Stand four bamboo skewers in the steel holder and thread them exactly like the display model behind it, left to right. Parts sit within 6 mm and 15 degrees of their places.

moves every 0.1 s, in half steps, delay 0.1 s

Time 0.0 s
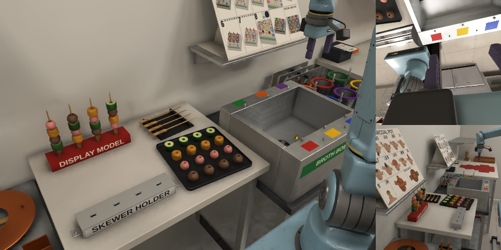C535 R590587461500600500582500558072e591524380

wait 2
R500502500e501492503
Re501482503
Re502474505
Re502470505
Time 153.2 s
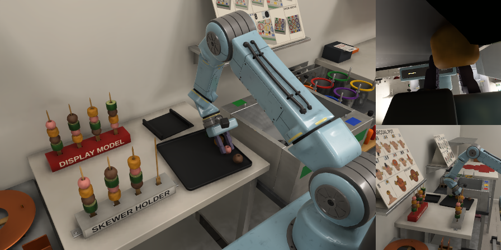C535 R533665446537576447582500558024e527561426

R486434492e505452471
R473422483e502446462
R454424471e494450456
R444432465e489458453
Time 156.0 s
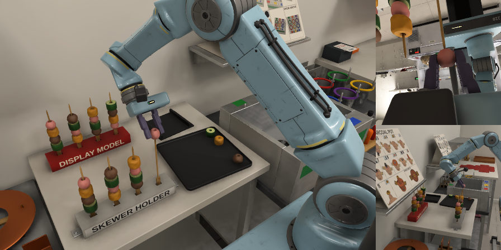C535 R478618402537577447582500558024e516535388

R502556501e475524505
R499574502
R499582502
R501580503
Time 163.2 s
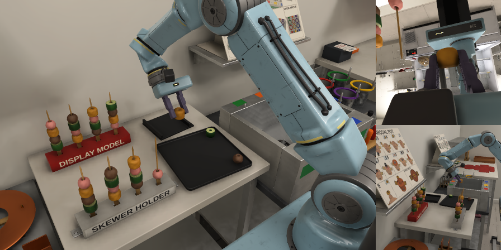C535 R491613421537577447582500557028e521534395

hold
hold
hold
hold
R486500479
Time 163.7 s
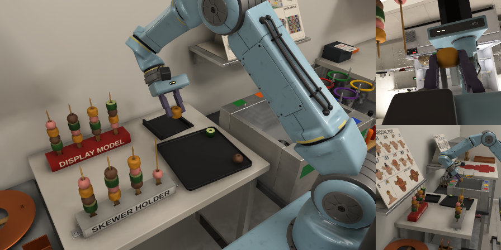C535 R491613421537577447582500557028e521534395

R471500457
R456500435
R450502425500498500500
R457506436
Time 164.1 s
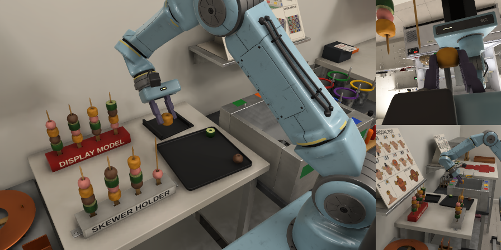C535 R482613408537577447582500558028e518533389

R470512454
R486522479
R495530493
R498540499
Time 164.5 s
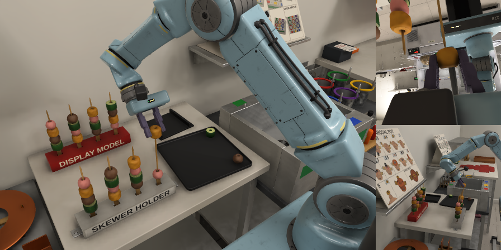C535 R478616402537577448581500558028e516534387

R499548502e477522501
R499564502e470530504
R500578500
R501584503
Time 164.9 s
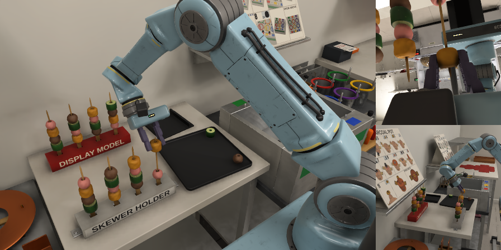C535 R478628402537576448581500558028e511539387

R499580502
R499562502
R500540500
R500520500
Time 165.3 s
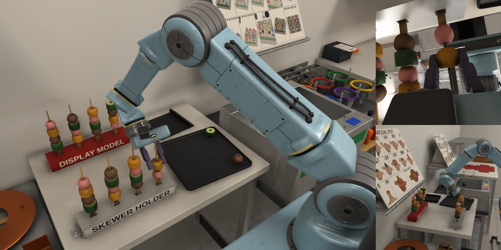C535 R478644402537576448581500558028e505548391

hold
hold
R500500500500500500511
hold
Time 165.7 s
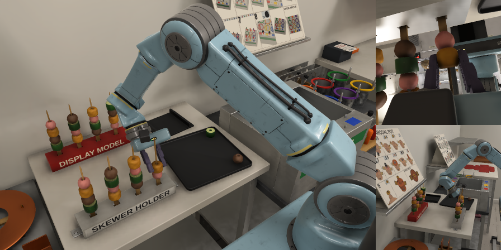C535 R478645402537577448581500558029e504549391

hold
hold
R498498504
R485498515
